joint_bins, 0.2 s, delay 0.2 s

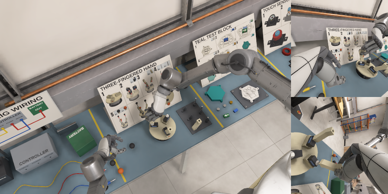R joints 88 20 -128 60 23 47 4, 675 108 179, 34 54 -77, -82 58 4, 3, tips 17 38 133, 17 67 135, 7 48 68, -11 47 60. L joints 62 75 -103 93 15 19 111, 622 298 192, -16 -62 -77, -97 26 -1, 16, tips 15 -28 134, 17 -74 136, 7 -46 80, -11 -44 71. Torso joints 874. Camera 131 446 1407, 44 -27 -85, -59 -81 -5

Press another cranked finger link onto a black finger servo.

126 127 128 125 128 129 128 0 128 128 128 128 128 128 128 128 128 128 128 128 128 128 128 128 128 128 128 39 128 128 128 128 128 128 128 128 128 128 128 128 128
